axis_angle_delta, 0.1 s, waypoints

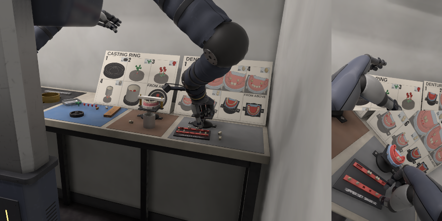R 359 -399 50, -1 -19 -98, 100 -6 0, 7, tips 15 31 124, 15 63 126, 6 43 74, -10 40 66, -21 39 60. L 561 36 395, 39 -74 -55, -92 -26 -29, 96, tips 15 12 123, 21 -106 124, 4 -106 125, -13 -107 122, -28 -104 102. Base. Camera -594 -497 410, 92 23 -31, 25 -97 3

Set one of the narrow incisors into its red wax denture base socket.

right position: -0.2 0.0 -1.3; gripper: 0.6; thumb: 0.0 0.0 0.0; index: 0.0 0.0 0.0; middle: 0.0 0.0 -0.1; ring: 0.0 0.0 -0.1; little: 0.0 0.0 0.0
left position: 0.0 0.0 0.0
base: 0.0 0.0 0.0
